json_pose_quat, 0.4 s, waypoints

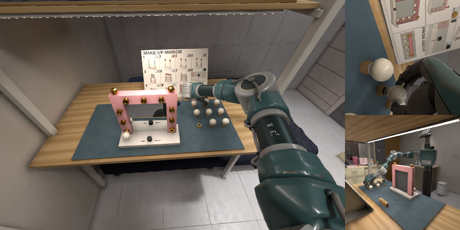R 703 -412 61, -16 -69 -70, 97 -23 0, 27, tips 15 22 124, 24 65 125, 6 63 125, -10 40 64, -21 39 58. Base. Head -17 45. Camera 133 -28 591, 68 -21 -71, -29 -96 0
{"arm": {"position": [0.703, -0.412, 0.061], "rotation": [0.240, 0.724, 0.573, -0.301], "gripper": 0.027, "thumb": [0.015, 0.022, 0.124], "index": [0.024, 0.065, 0.125], "middle": [0.006, 0.063, 0.125], "ring": [-0.010, 0.040, 0.064], "little": [-0.021, 0.039, 0.058]}, "base": [0.000, 0.000, 0.000], "head": [-0.299, 0.780]}

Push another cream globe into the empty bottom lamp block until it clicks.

{"arm": {"position": [0.673, -0.379, 0.107], "rotation": [0.145, 0.804, 0.523, -0.243], "gripper": 0.012, "thumb": [0.015, 0.032, 0.122], "index": [0.023, 0.059, 0.124], "middle": [0.006, 0.060, 0.124], "ring": [-0.010, 0.040, 0.060], "little": [-0.021, 0.039, 0.055]}}
